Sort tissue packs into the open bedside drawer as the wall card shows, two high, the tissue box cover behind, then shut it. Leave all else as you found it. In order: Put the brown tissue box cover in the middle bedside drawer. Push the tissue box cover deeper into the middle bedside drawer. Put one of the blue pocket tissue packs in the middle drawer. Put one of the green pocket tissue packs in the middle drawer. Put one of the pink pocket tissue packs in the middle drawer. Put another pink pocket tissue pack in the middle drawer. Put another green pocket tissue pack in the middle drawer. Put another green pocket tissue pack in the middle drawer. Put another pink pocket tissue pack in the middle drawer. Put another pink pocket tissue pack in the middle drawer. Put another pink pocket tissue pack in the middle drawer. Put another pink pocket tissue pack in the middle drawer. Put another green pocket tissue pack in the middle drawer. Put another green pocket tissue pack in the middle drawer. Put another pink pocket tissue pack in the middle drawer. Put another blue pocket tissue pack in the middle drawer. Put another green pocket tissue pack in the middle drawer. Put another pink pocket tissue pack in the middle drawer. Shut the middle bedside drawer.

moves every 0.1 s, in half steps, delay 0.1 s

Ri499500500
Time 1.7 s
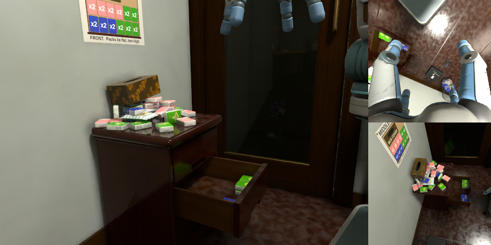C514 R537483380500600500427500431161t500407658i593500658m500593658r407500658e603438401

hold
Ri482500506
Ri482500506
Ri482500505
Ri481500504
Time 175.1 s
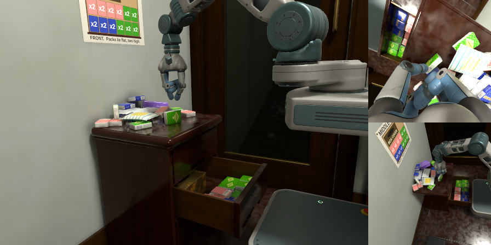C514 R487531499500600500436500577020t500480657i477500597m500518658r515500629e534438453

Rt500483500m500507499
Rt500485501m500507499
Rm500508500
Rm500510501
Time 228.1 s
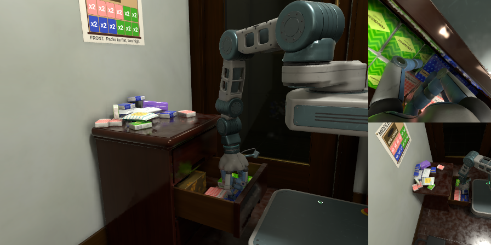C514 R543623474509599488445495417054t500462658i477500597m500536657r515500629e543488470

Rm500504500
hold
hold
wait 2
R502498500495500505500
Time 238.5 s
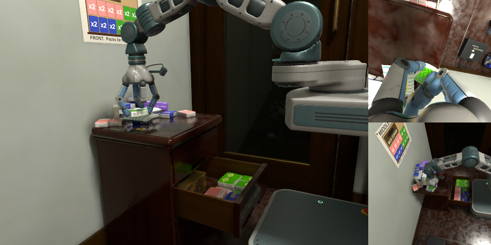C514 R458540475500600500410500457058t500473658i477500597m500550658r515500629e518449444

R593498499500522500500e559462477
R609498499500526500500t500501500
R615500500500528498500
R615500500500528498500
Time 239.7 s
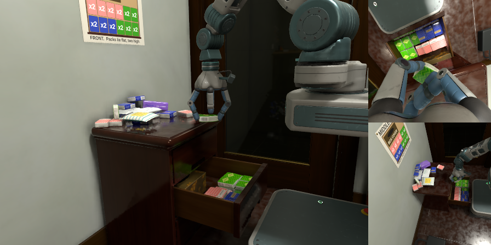C514 R522549475499600500401499517058t500473658i477500597m500550658r515500629e553431437

R544602515500534500500
R530606516500532500500
R520610517502528500500e478576562
R514612518502528500500
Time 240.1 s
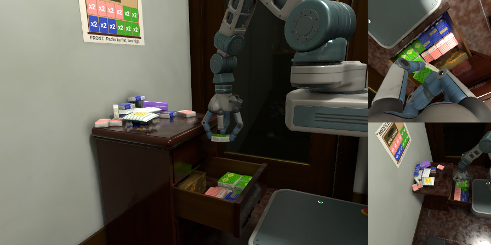C514 R532570479500600499409500541058t500473658i477500597m500550658r515500629e550441451

R514610518502528500500
R512610516502524500500
R510606513502520500500
R505602509502514500500e488592537
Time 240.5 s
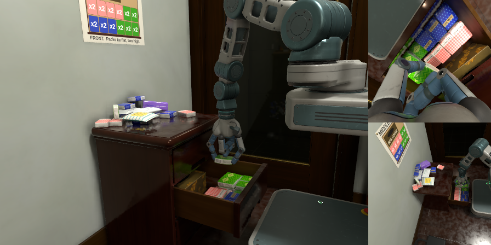C514 R536594482500600500419500558058t500473658i477500597m500550658r515500629e545460464

R502594504
R500582500
R500568502
R502554500500500500500
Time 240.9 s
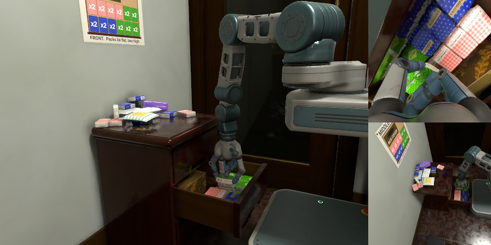C514 R536614483501600500422500563058t500473658i477500597m500550658r515500629e542478470

R504540497498500498500
R511522493497500496500
R515508490495500493500
R513500493e503502494
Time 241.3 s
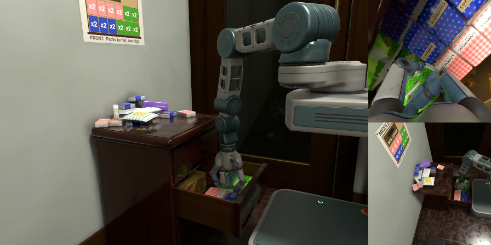C514 R538623482503600499422503563058t500473658i477500597m500550658r515500629e541487473

hold
hold
hold
hold
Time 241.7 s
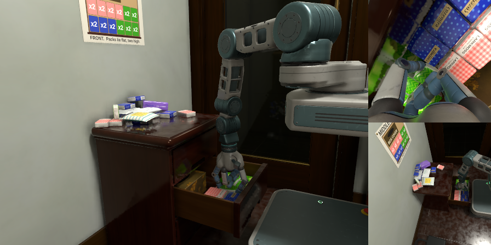C514 R539623482504600497423505563058t500473658i477500597m500550658r515500629e542487472

Rt500486500m500510500
Rt500486500
Rt500489499
Rt500496499
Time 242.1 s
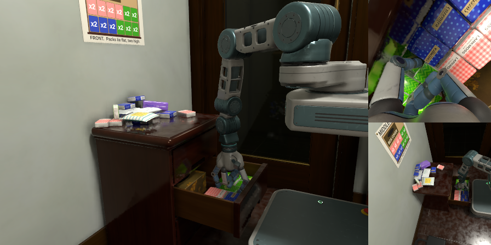C514 R539623482504600497423505563077t500461658i477500597m500557658r515500629e542487472

hold
hold
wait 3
R498490500
R498478502
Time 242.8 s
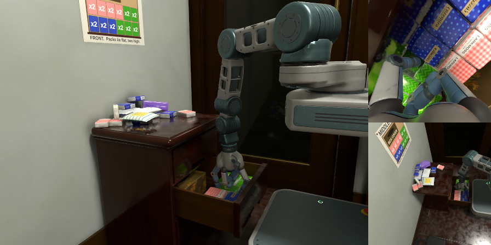C514 R539623482504600497423505563081t500459657i477500597m500559658r515500629e542487472

R496460503
R493448505
R494454503
R498468502498500500500
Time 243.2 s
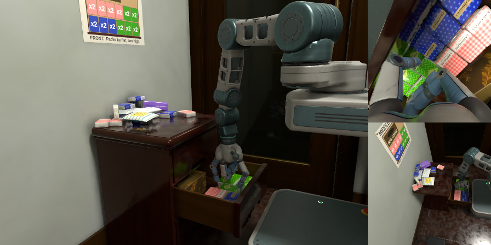C514 R538614482504600498423505563081t500459657i477500597m500559658r515500629e542480471

R500484500
hold
hold
Rt500511500m500488500
Rt500509504m500491502
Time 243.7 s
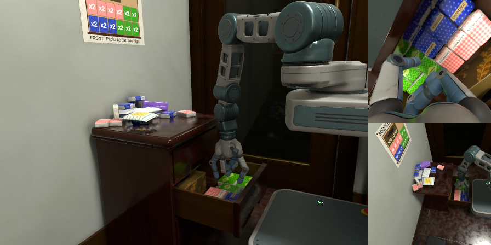C514 R538611482504600497423505563081t500459657i477500597m500559658r515500629e542476470

Rt500510504m500494503
Rt500512502m500493503
Rt500518497m500493502
Rm500492502
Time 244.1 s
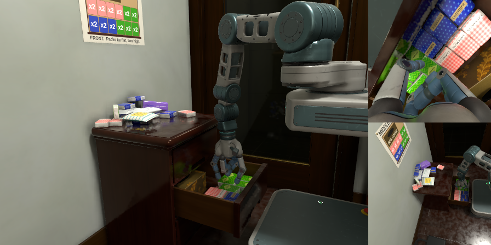C514 R538611482504600497423505563057t500473661i477500597m500550661r515500629e542476470

Rm500491501
Rt500504499m500490501
Rm500488500
Rt500501500m500488499
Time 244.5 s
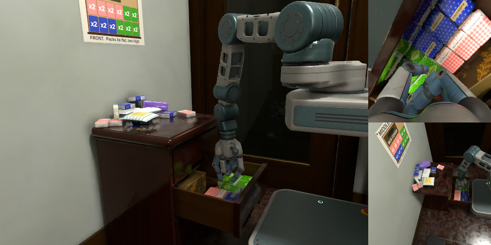C514 R538611482504600497423505563034t500486658i477500597m500539662r515500629e542476470

Rm500487498
Rm500487497
Rm500487497
R498500500500496500500m500487497
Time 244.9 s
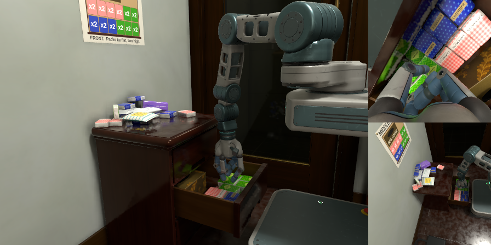C514 R538611482504600497423505563019t500486658i477500597m500525660r515500629e542476470

R498500502500488500500
R496500503502476500500
R493502505502468502500
R493502507502464502500
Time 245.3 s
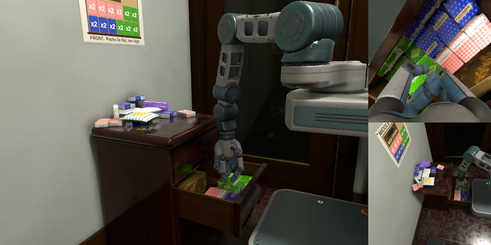C514 R537611483504600498415505553009t500486658i477500597m500514658r515500629e542476470

R493502507502464502500
R493500505502462500500e499502492
R491500505502462500500
R493502507500464502500
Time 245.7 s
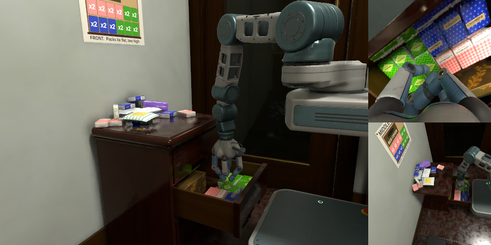C514 R536611484504600500404503528008t500486658i477500597m500514658r515500629e541476469

R493502507500464502500
R493502507502462502500
R493500505502462502500e505504495
R493500505502464502500
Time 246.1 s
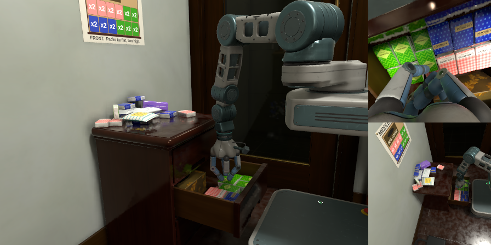C514 R534612486502600501400502501008t500486658i477500597m500514658r515500629e541477469

R493500505502464500500
R493502507502462500500
R493502507502462502500
R493502507502464502500
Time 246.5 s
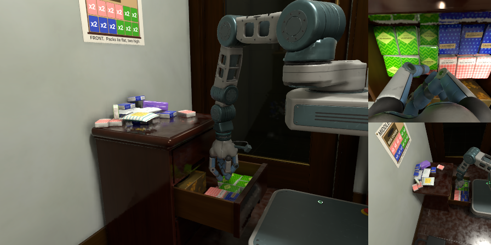C514 R533612487501600503403501474008t500486658i477500597m500514658r515500629e541477469

R493502505502464502500
R491500505502464502500
R493500507502464502500
R493502507502462502500e506504499
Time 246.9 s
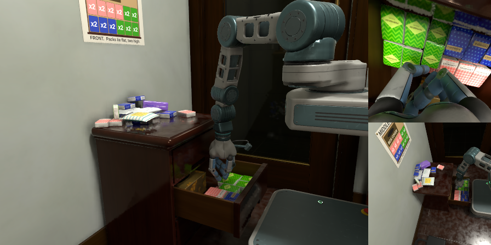C514 R531612488498600504414500449008t500486658i477500597m500514658r515500629e541478469

R493502505500462500500e507508495
R493500505500462500500
R493500507502464502500
R493506507502466502500
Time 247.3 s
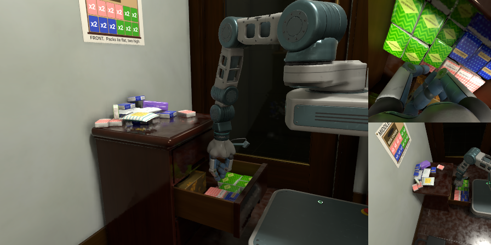C514 R530613490496600504431500427008t500486658i477500597m500514658r515500629e542478469

R491512507502468502500
R489526509502474502500
R489544507500486500500
R496548503
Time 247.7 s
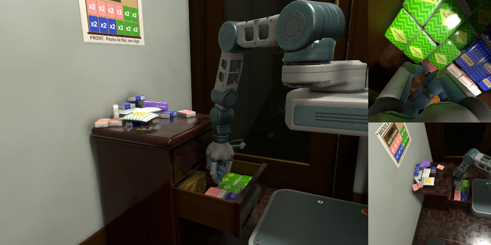C514 R527617491494600504448500415008t500486658i477500597m500514658r515500629e542482470

R506536497500500498500
R520518488498500496500
R532506482495500491500
R539502477493500489500
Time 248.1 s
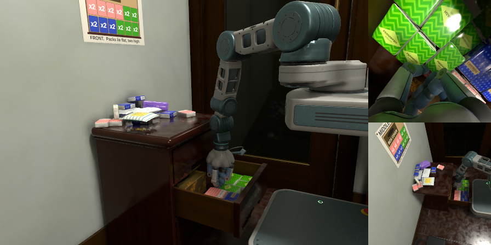C514 R530623490497600502449500414008t500486658i477500597m500514658r515500629e541489472

R539500475492500487500
R535500478492500487500
R526500485493500489500
R517500492
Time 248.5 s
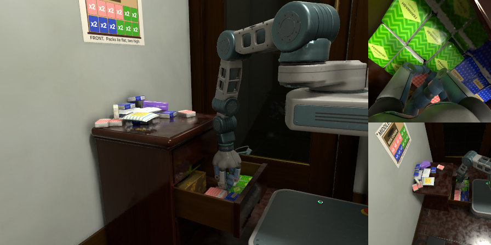C514 R538623485506600496449500414008t500486658i477500597m500514658r515500629e541488472

R506500497
hold
hold
R500500500
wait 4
R498486502502500502500e509488493
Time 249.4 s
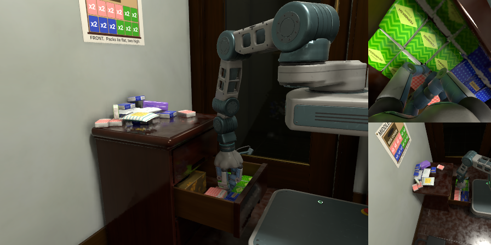C514 R539623484507600496449500414008t500486658i477500597m500514658r515500629e541488473

R496468503505502507500
R494442503507502509500
R494422503505504509500
R496404503503506506500
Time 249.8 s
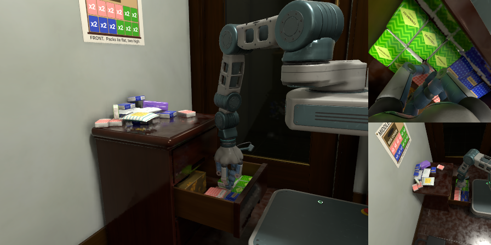C514 R538617485503600499448501415008t500486658i477500597m500514658r515500629e543481471

R498394502500506504500e524404469
R502390502500508500500
R503388504500508500500
R503390506498508500500
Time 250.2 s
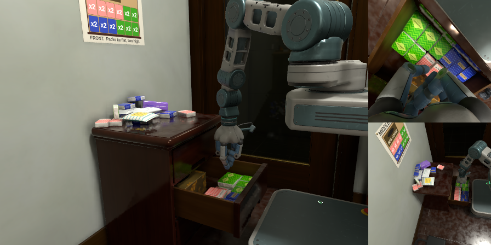C514 R538595485500600501444501417008t500486658i477500597m500514658r515500629e548462464

R503390508498508500500
R505390509498508498500
R505388511498508498500
R503390512498508500500e531436447
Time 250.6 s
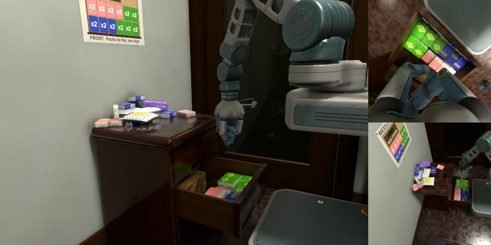C514 R538572487500600501439501421008t500486658i477500597m500514658r515500629e553443456

R498390516498510500500e528448449
R491394523498510500500
R482398536498510500500
R468410551498510498500
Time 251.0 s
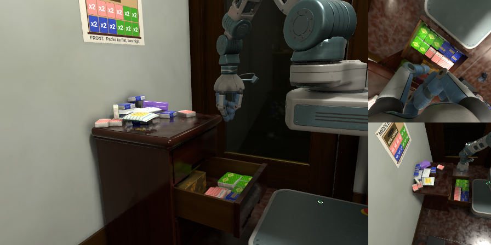C514 R538549490499600501434501425008t500486658i477500597m500514658r515500629e559431445

R454422563498512498500
R443442574498512500500
R436458581498510500500
R431476584500508500500
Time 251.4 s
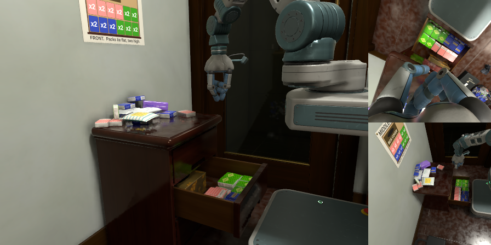C514 R529532502500600501428501430008t500486658i477500597m500514658r515500629e555429447

R427490584500508502500
R425498584500508502500e453546573
R425502586500508502500e455552571
R428504580502508502500
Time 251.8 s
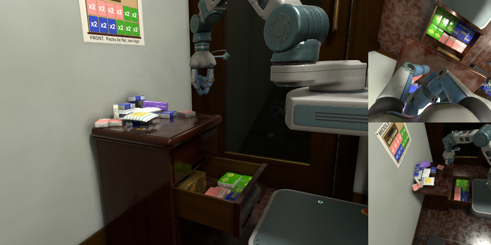C514 R514529520500600500424500435008t500486658i477500597m500514658r515500629e546436461

R433508574502508502500
R447512554
R464512534
R482506516
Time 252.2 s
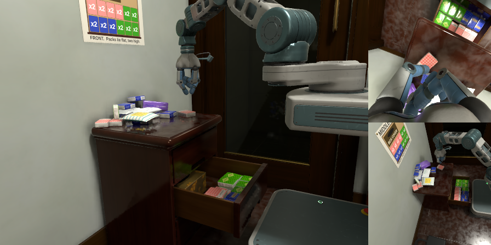C514 R501531535500600500421500439008t500486658i477500597m500514658r515500629e537446475

hold
hold
hold
Rt500490498m500507500
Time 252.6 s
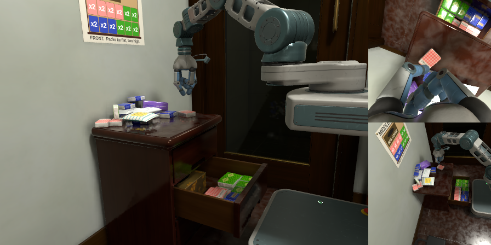C514 R498531537500600501421500439008t500486658i477500597m500514658r515500629e535447477

hold
Rt500489499m500507500
Rt500484501m500507500
Rt500482502m500507500
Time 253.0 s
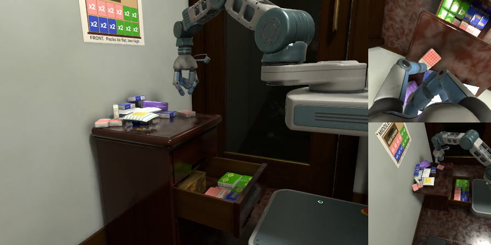C514 R498531537499600501421500439024t500477656i477500597m500519658r515500629e536447477

Rm500507499
Rm500507499
Rm500508499
Rm500509500
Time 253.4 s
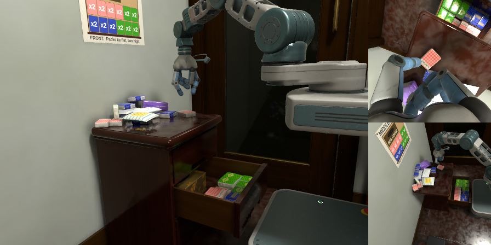C514 R498531537499600501421500439048t500460658i477500597m500527657r515500629e536447477

Rm500511501
Rm500509501
hold
hold
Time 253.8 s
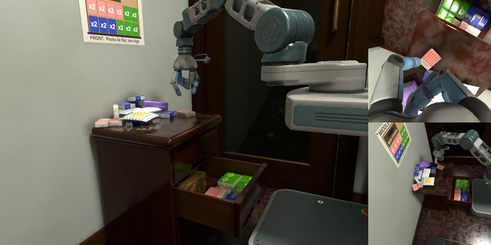C514 R498531537499600501421500439060t500459658i477500597m500538658r515500629e536447477

R498516500
R498534500
R498560500498502498500
R500576502
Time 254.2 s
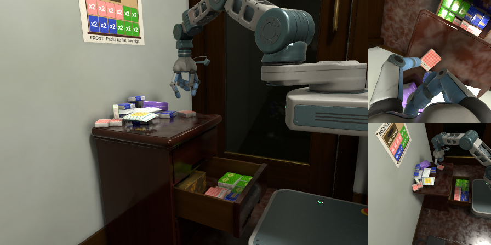C514 R498535537499600501421500439062t500459658i477500597m500540658r515500629e535448478

R500578502
R500566500e493534509
R500548500e495526505
R500534500e498520502
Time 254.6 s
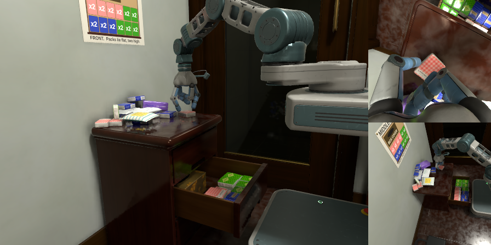C514 R498550537500600500421500439062t500459658i477500597m500540658r515500629e533455481

R500518500
hold
R500500500
hold
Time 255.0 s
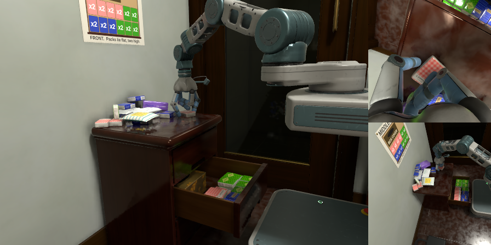C514 R498555537500600500421500439062t500459658i477500597m500540658r515500629e532458482

hold
Rt500514500m500491501
hold
Rm500490500
Rm500489499
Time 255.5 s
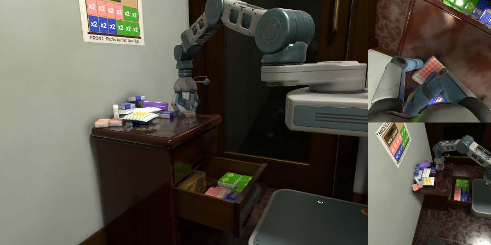C514 R498555537500600500421500439048t500469658i477500597m500535659r515500629e532458482

Rm500488498
hold
Rm500496499
Rt500502499m500499499
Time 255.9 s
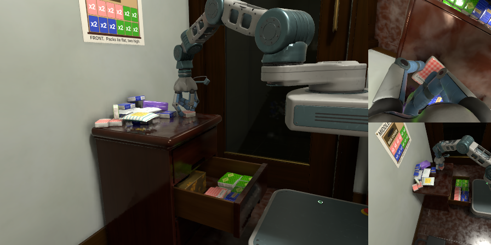C514 R498555537500600500421500439036t500472658i477500597m500526658r515500629e532458482

Rm500500499
hold
hold
R500486500
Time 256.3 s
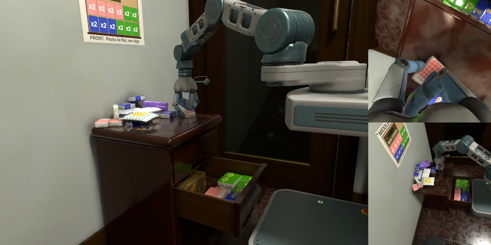C514 R498555537500600500421500439037t500472658i477500597m500528658r515500629e532458482

R502470498
R509450493
R515440490
R517448490
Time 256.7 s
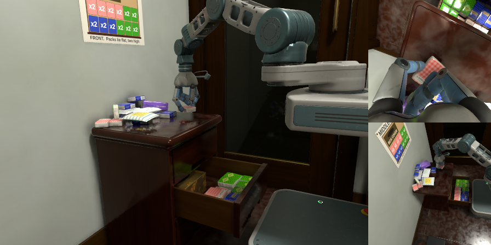C514 R499547536500600500421500439037t500472658i477500597m500528658r515500629e533455480

R517466492
R509484495
R504494498
hold
